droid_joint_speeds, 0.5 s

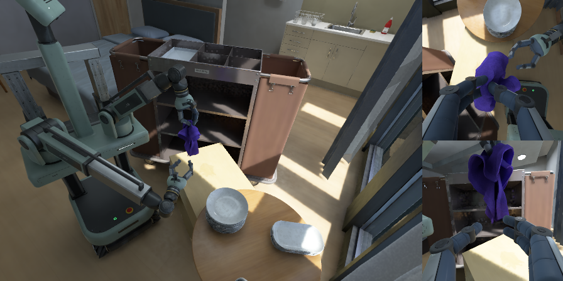R joints -25 78 262 95 -103 -11, 507 305 818, -60 79 14, 80 60 0, 36, tips 0 -27 145, 12 26 147, -12 26 147. L joints 28 127 79 0 -115 62, 449 380 997, 20 10 -98, 0 -99 -10, 0, tips 0 -1 143, 12 -16 146, -12 -21 145. Torso joints 422. Camera 1126 -104 1594, -56 52 -64, 65 76 6

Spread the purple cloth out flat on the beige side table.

[0.00, 0.00, 0.000, 0.00, 0.00, 0.00, 0.72, 0.000, 0.000, 0.000, 0.000, 0.000, 0.000, 0.000, 0.000, 0.000, 0.00, 0.00, 0.000, 0.00, 0.00, 0.00, 1.00, 0.000, 0.000, 0.000, 0.000, 0.000, 0.000, 0.000, 0.000, 0.000, 0.000]
